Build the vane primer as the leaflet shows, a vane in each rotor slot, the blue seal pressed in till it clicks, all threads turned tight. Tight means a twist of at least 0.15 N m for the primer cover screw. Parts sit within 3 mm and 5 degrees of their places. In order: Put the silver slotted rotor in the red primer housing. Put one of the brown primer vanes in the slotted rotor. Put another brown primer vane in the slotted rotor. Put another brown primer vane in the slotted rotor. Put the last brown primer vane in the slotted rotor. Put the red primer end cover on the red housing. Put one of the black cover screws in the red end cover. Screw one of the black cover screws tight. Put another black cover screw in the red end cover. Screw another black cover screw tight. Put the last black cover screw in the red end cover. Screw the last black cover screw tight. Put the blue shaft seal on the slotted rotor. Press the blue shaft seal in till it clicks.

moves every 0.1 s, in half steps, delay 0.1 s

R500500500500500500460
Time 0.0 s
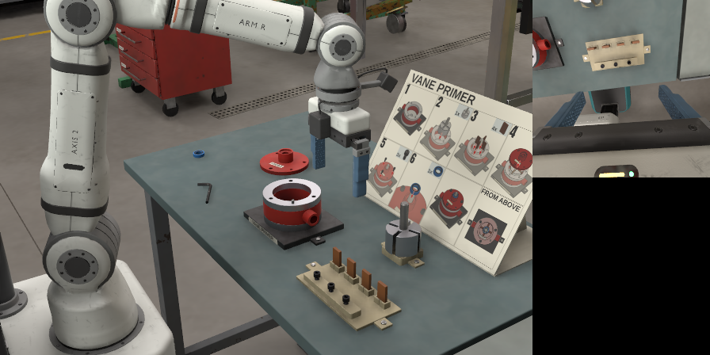C526 R525631510500600500547500411110e433554502

R507502507500504500460
R518504520500510500460
R535508537500518500460
R550514554500526500460
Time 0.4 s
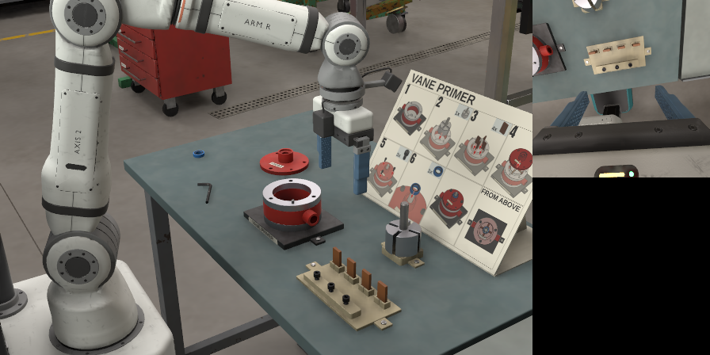C526 R529632514500600500540500408090e437555503

R559518566500530500460
R565522572500534500467
R567524571500534500500
R567528571500534500500
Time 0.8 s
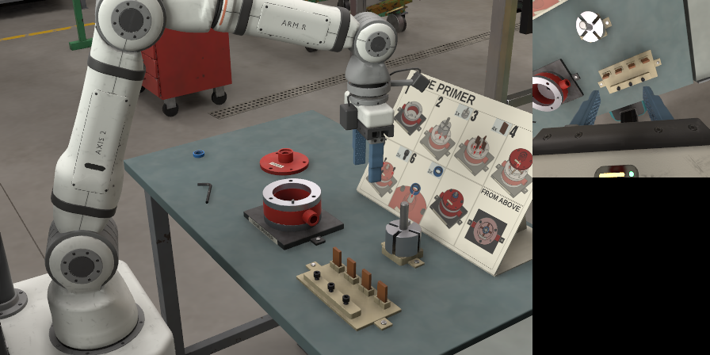C526 R542637528500600500517500401054e453559509

R565532572501536498500
R563536571501536498500
R559542563501534498500
R553550554500532500500
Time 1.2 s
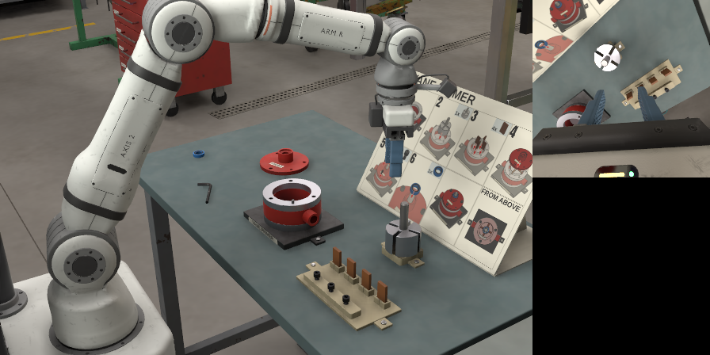C526 R556644543500600500491500400048e468568516

R535548537500524500500
R515540517501512498500
R502524504501504498500
R498510499
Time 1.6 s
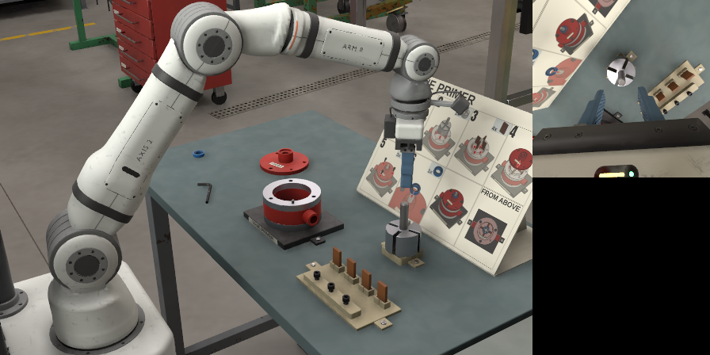C526 R560653548500600500480500402048e474572519

hold
hold
hold
hold
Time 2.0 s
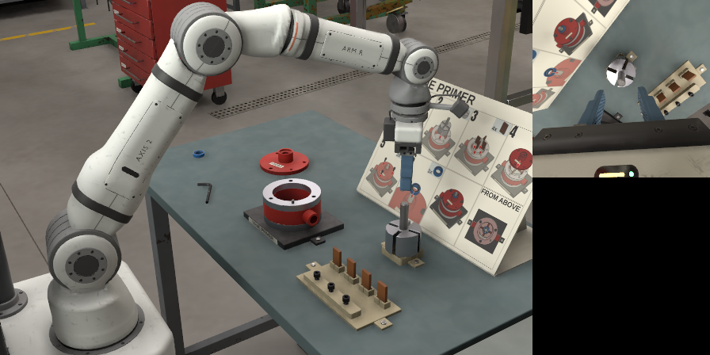C526 R560653548500600500480500402048e474572519

R500514500
R500530500
R500548500
R498560499
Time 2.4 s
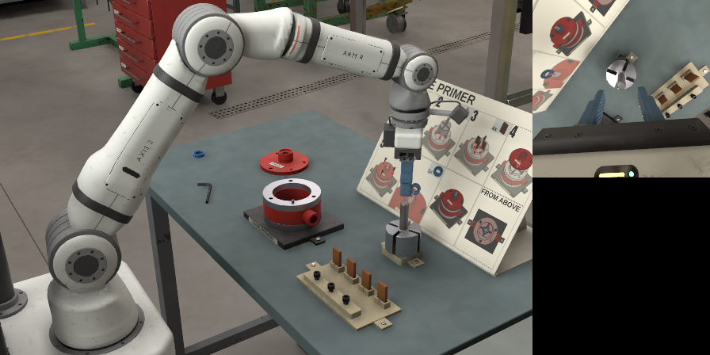C526 R560659548500600500480500402048e475573520

R498564499
R498558499
R500546500
R500532500
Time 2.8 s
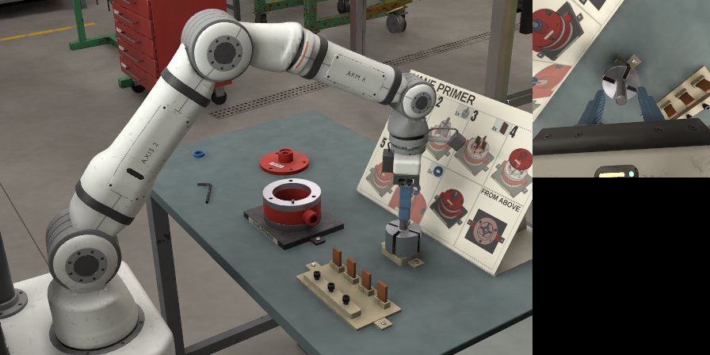C526 R560671548500600500480500402048e478576521

R500516500
hold
hold
R500500500500500500460
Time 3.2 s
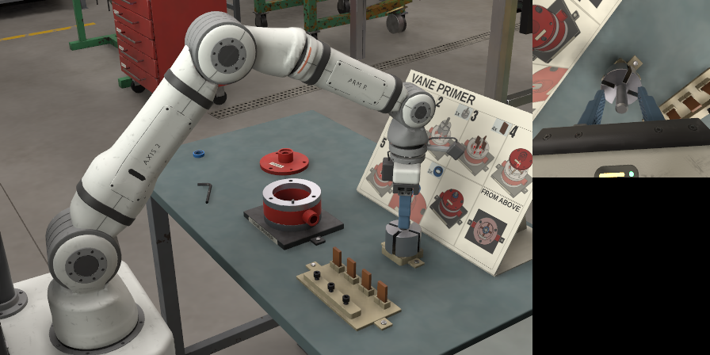C526 R560674548500600500480500402048e479576521

R500500500500500500460
R500500500500500500460
R498498499500500500464
hold
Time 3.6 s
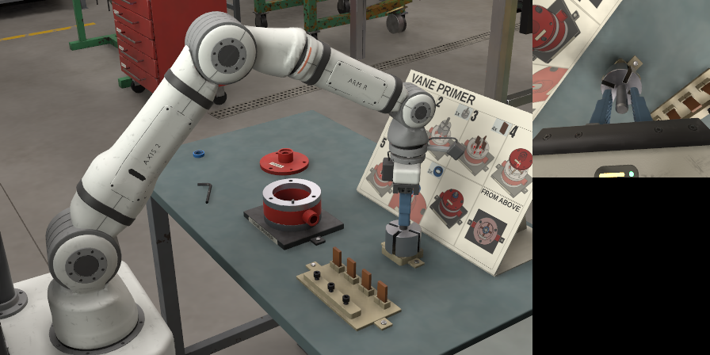C526 R560674548500600500480500402018e479576521

hold
R500500500
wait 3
R500482500
R496464502
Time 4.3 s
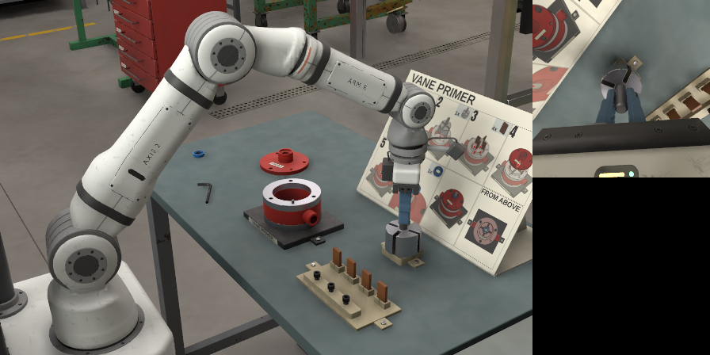C526 R560674548500600500480500402015e479576521

R483446510498504499500
R465438522500508497500
R441442539500512500500
R423450551500514500500
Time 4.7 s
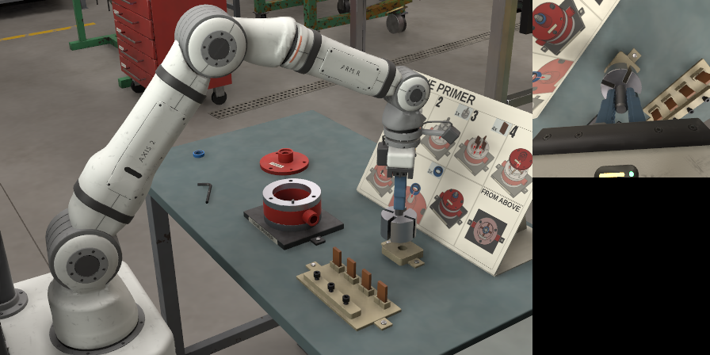C526 R555663551500600499476500403015e471571521

R414458557500516500500
R410462559500516500500
R408466558500516500500
R408468558500516500500
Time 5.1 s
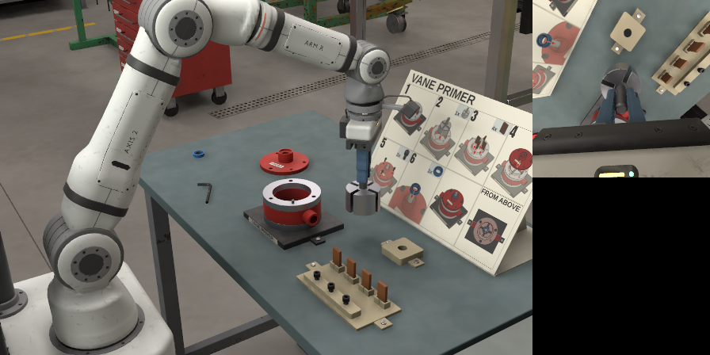C526 R537655563500600499465499406015e457563523

R410472559502516501500
R409478561502516501500
R410486559500516500500
R416494554500514500500
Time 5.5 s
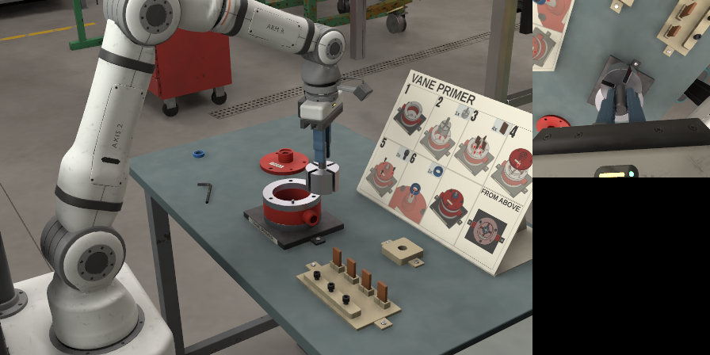C526 R518651576500600500454500411015e446559523

R441506539500512500500
R468516522
R489512509
R496502502
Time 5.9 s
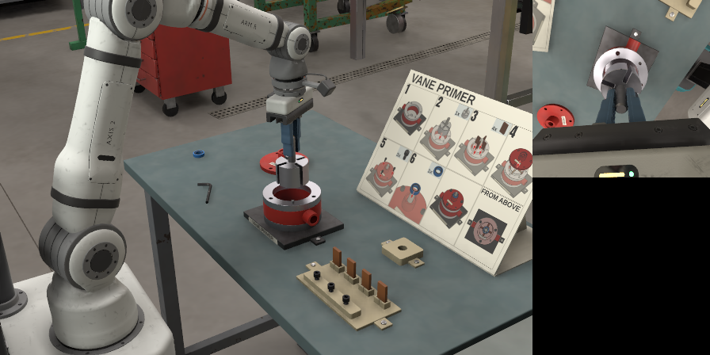C526 R507653584500600499448500414015e443559525

R498498499500502500500
hold
hold
R503508502500498500500
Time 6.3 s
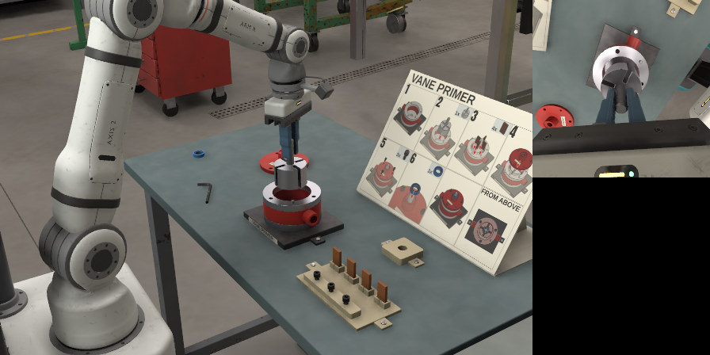C526 R507653584500600499447500415015e443559525

R508524503
R508540503
R502548501
R500542500
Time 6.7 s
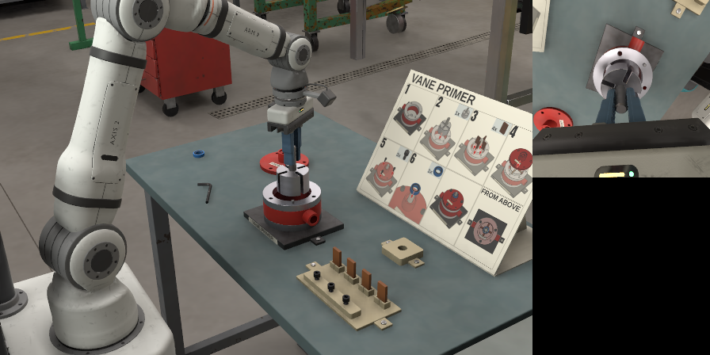C526 R508660584500600499448500415015e446561528

R502530501
R504520501
R500518500
R498516499
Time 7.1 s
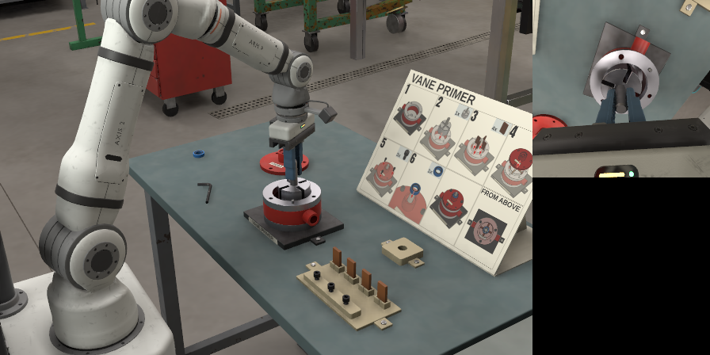C526 R508667584500600499448499414015e449562530

R500512500
R500506500
hold
hold
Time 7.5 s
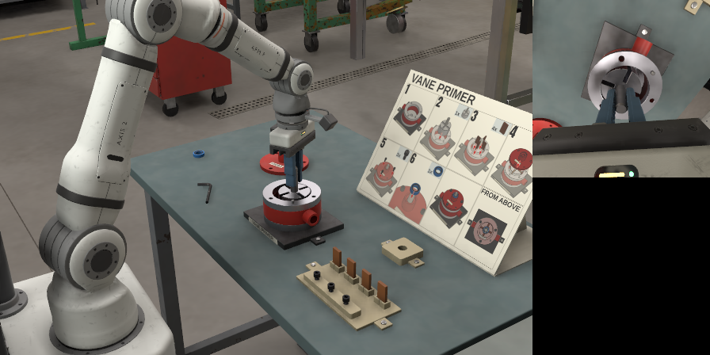C526 R508670584500600499448500414015e449562530

R498500499500500500510
R500500500500500500508
hold
R500500500
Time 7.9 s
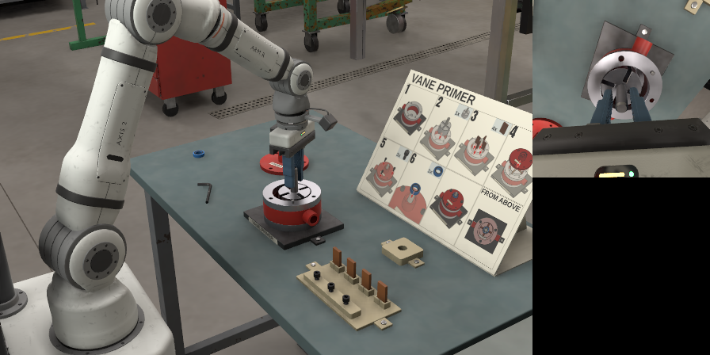C526 R508670584500600499448500415023e449562530

hold
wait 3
R500484500
R500466500
R498452499
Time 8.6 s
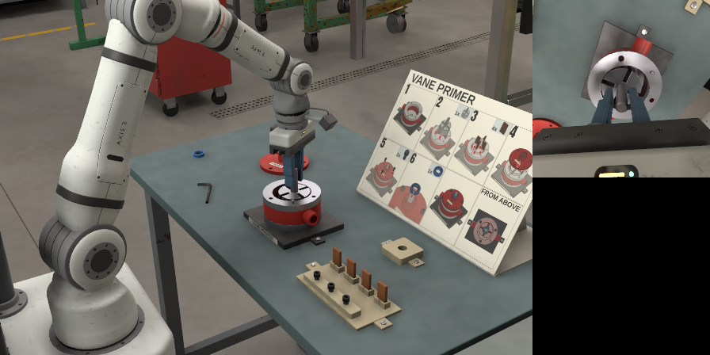C526 R508668584500600499448499415023e448562529

R502450494500502500496
R512462472500508500500
R522478444500516500500
R530500421500522500500
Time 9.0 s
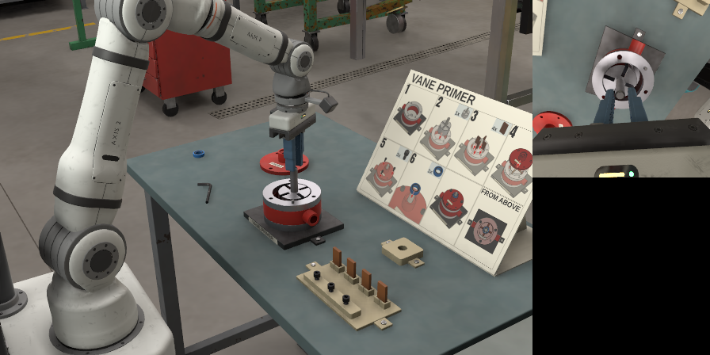C526 R510659581500600500445500417019e446560524

R535516408500526500500
R539528403500526500500
R539532403500526500500
R537536404500528500500
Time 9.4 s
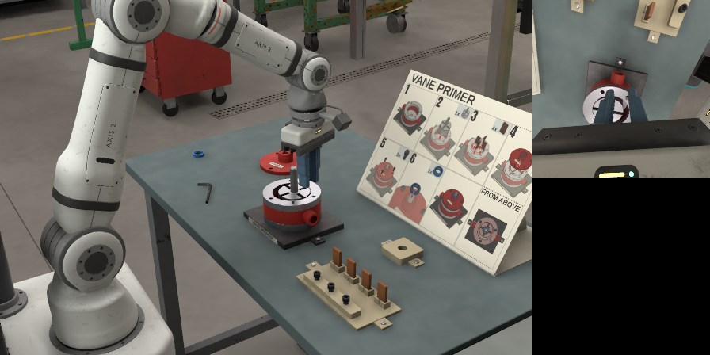C526 R517663561500600500430500428019e448559518

R536540406500528500500
R535546412498526499500
R530548421498524499500
R522542447498518499500
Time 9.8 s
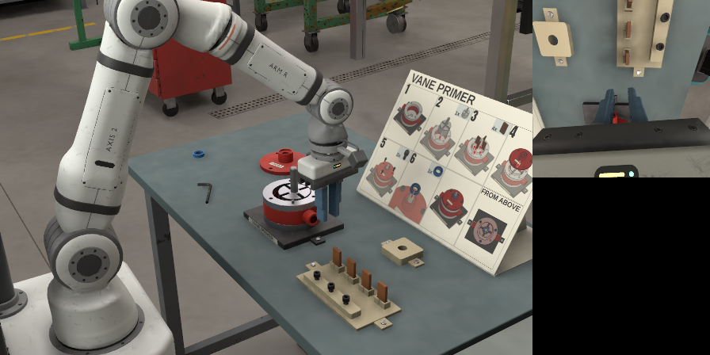C526 R525672541500600500418500443019e454560514

R511534471498510499500
R504520491498504499500
R501506498500502500500
hold
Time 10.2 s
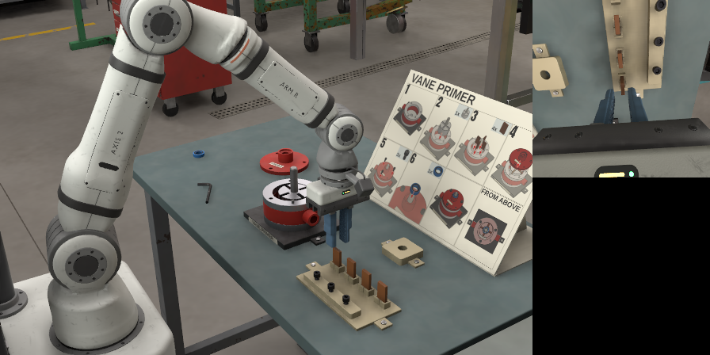C526 R527678536500600500414500449019e457562513

hold
R498508496
R496516495
R498520496
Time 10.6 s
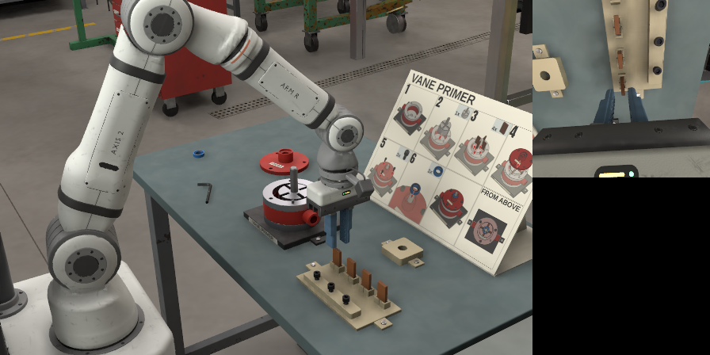C526 R527679535500600500414500449019e457562513

R500518500
R500510500
hold
hold
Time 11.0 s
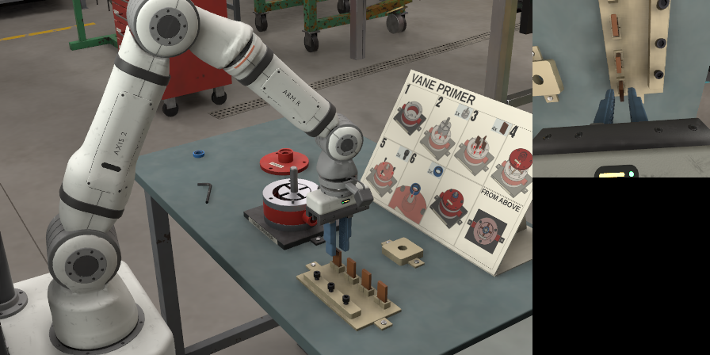C526 R527682535500600500414500449019e459562514

R500500500500500500480
hold
hold
hold
hold
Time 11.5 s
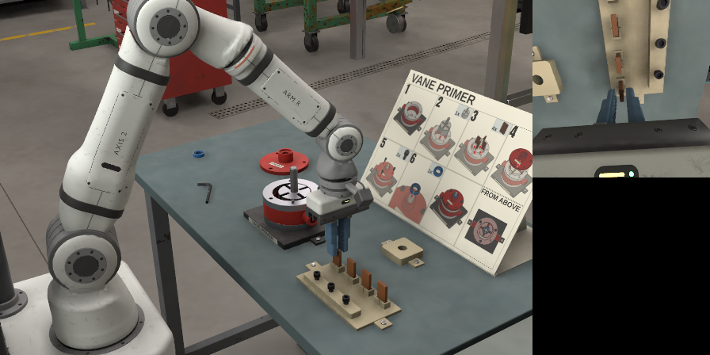C526 R527682535500600500414500449006e459562514

hold
hold
hold
R500484500
R498468503
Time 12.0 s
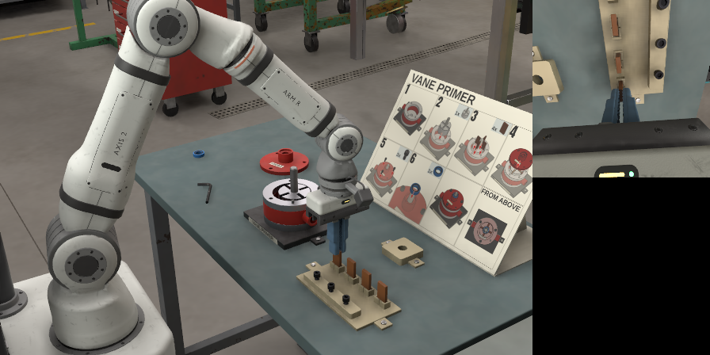C526 R527682535500600500414500449005e458562514

R492452514
R487446532
R480446557
R473452577
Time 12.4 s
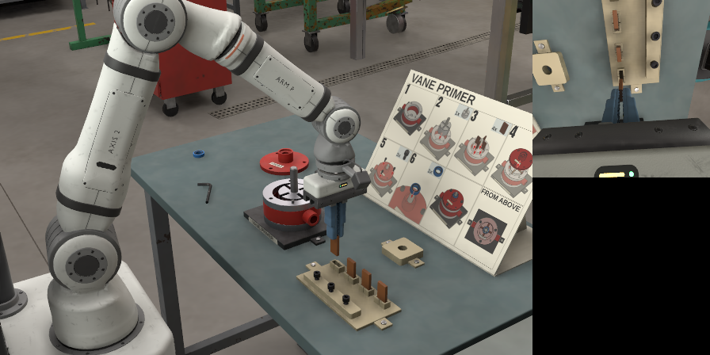C526 R525672540500600500414500449005e452560514

R468460588
R467464589500500500500
R466470591
R468476592
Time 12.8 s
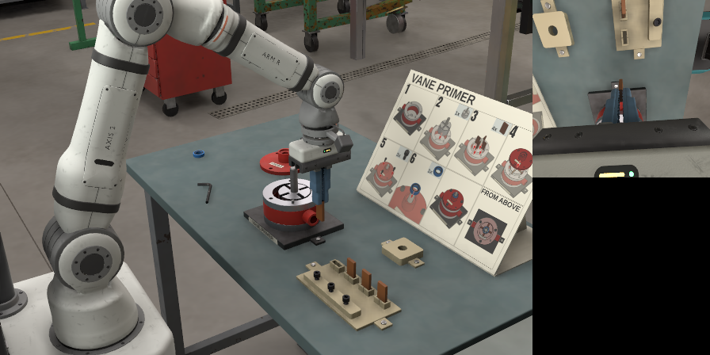C526 R518663558500600499414500449005e447559519

R467486589
R470494581
R479506558
R489516534
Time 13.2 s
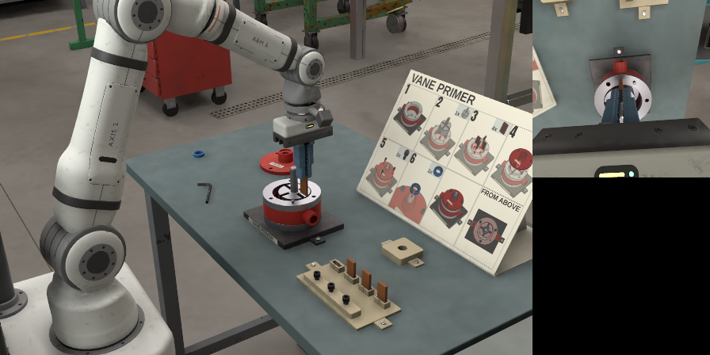C526 R512661577500600499414500449005e447560525

R496512512
R498504503
hold
hold
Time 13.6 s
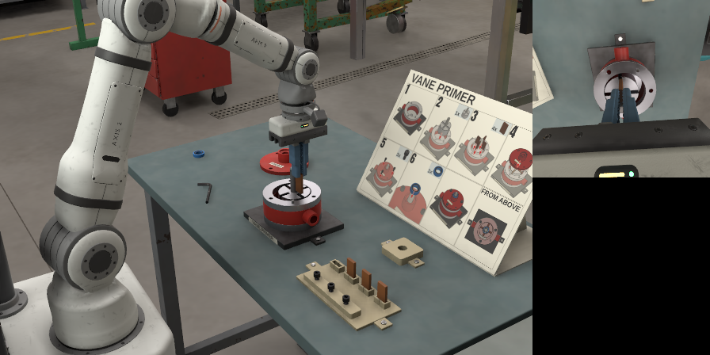C526 R511663579500600500414500449005e447560526

R503506500
R503512500
R503514500
R501512498
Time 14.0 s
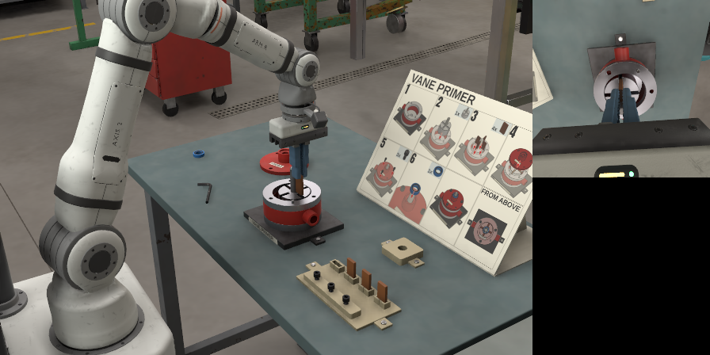C526 R511664579500600500414500449005e448561527

hold
R500502500
hold
hold
R500510500
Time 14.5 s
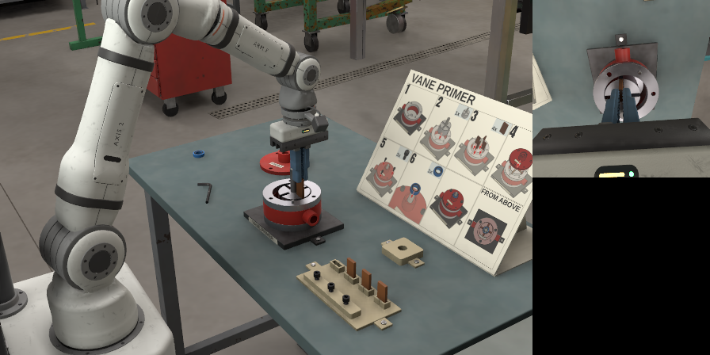C526 R511666579500600500414500449005e449561527

R500520500
R500530500
R500532500
R500528500
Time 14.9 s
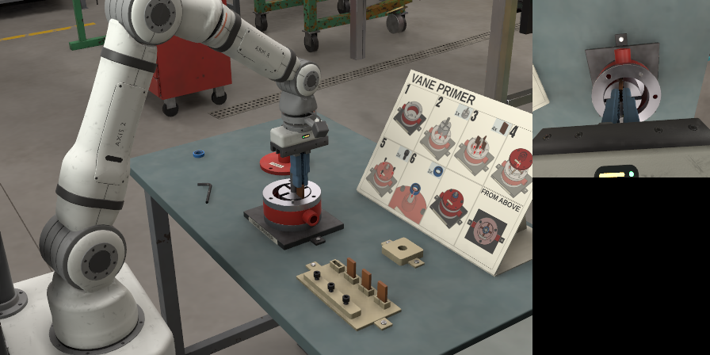C526 R511670579500600500414500449005e451562529

R500520500
R500512500
hold
hold
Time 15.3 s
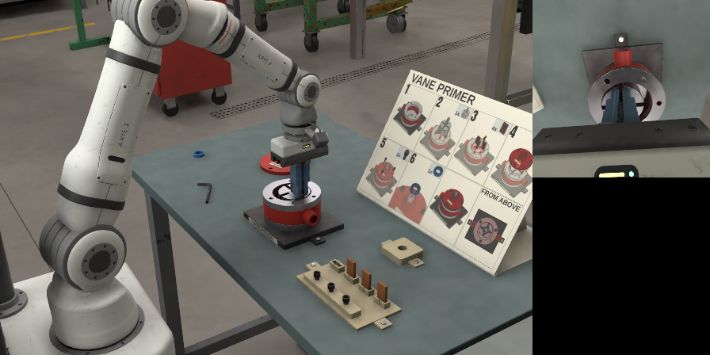C526 R511674579500600500414500449005e452563530

hold
R500498500500500500510
R500498500500500500509
hold
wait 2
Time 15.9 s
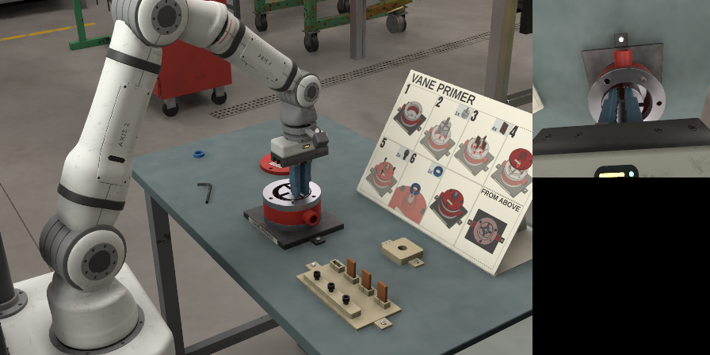C526 R511674579500600500414500449014e452563530

hold
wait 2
R501488491500500500506
R508474479
R520472450
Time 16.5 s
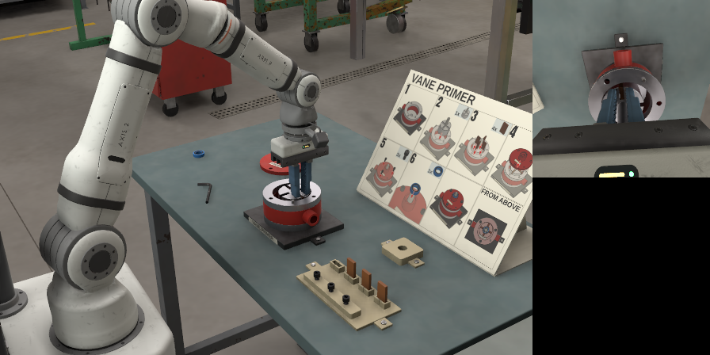C526 R512672578500600500414500449014e451562528

R531482424
R535492408
R539496403
R539502403
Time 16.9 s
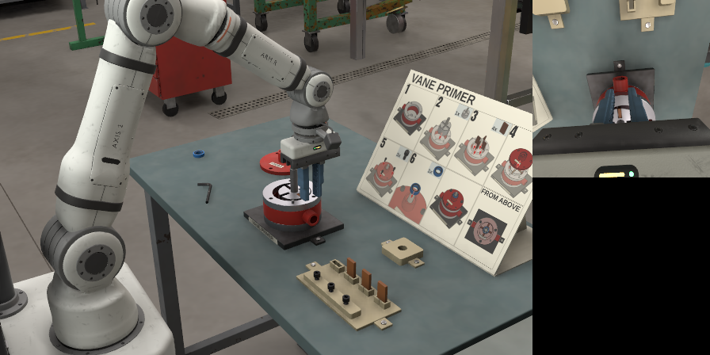C526 R518669562500600500414500449020e451560520

R539508403
R539512403
R537516404
R537522409
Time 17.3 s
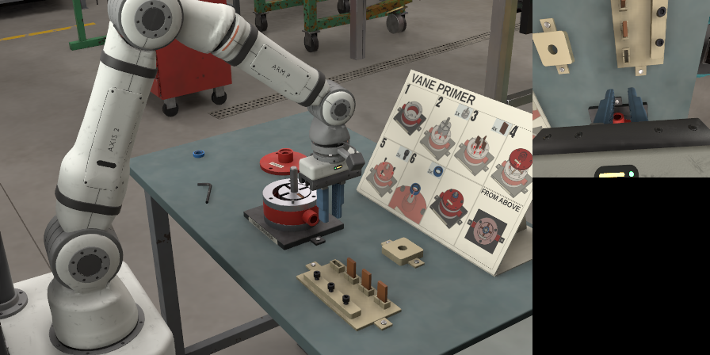C526 R526671541500600500414500449020e454560513

R533526418
R522528444
R512528472
R505518489
